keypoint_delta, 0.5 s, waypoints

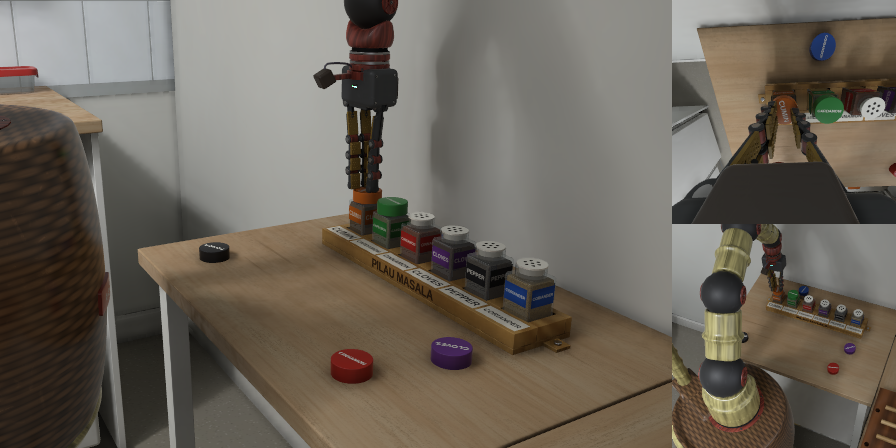R 53 300 1172, 0 100 0, 51 0 -86, 22. Base. Camera 416, 0 31 95, 100 -1 0

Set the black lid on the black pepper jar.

R441458482481500536522501467 B500500500
